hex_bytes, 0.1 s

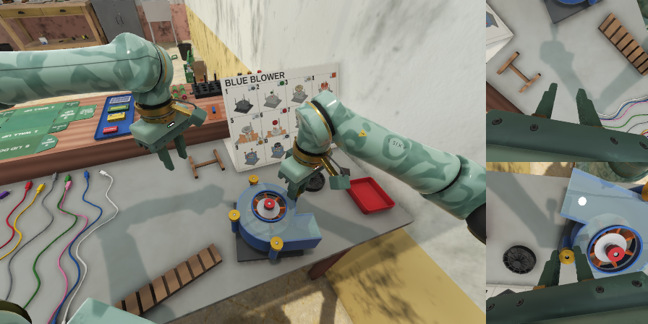R 133 390 276, 0 100 -1, -81 0 -59, 23. L -160 319 318, 0 100 0, -50 0 -86, 34. Base. Head 15 46. Camera 525, 0 72 70, 100 0 0

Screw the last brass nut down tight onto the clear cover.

8047FD8008067F87C4B00800800800800800800B1A800800800800800
